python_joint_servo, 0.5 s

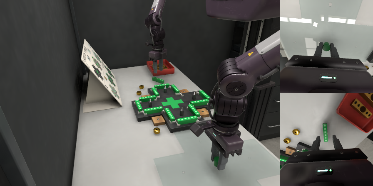R joints 60 91 -112 121 -42 -24 -3, 228 -368 77, 0 -1 -100, -92 -38 1, 42. L joints 78 56 -125 97 -45 -12 -63, 384 311 39, 0 0 -100, -20 -98 0, 25. Torso joints 910. Base. Camera 747 624 511, -32 -82 -46, -92 39 -6
right.servo_j([1.048, 1.581, -1.959, 2.119, -0.738, -0.425, -0.045])
right.gripper.move(0.042)
left.servo_j([1.360, 0.981, -2.185, 1.699, -0.794, -0.214, -1.098])
left.gripper.move(0.025)
torso.move(0.910)
base.move(0.000, 0.000, 0.000)

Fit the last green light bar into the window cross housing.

right.servo_j([0.996, 1.492, -1.987, 2.038, -0.642, -0.431, -0.020])
left.servo_j([1.363, 0.984, -2.184, 1.704, -0.797, -0.214, -1.097])
left.gripper.move(0.000)
